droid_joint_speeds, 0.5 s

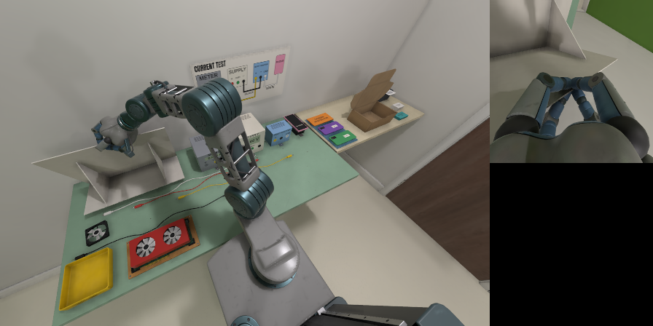R joints 1 -25 15 100 -32 15 -5, 641 373 286, 37 72 -59, 44 42 79, 2, tips 0 -10 156, 10 0 156, 0 11 157, -11 0 157. Torso joints 590. Base. Head -28 51. Camera 7 128 736, 55 -29 -78, -46 -89 0

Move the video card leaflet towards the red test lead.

[-0.05, 0.04, 0.14, -0.13, 0.04, 0.01, 0.00, 1.00, 0.000, 0.000, 0.000, 0.001, 0.000, 0.003, 0.000, 0.000, 0.000, 0.000, 0.000, 0.000, 0.000, 0.000, 0.000, 0.000, 0.00, 0.00]
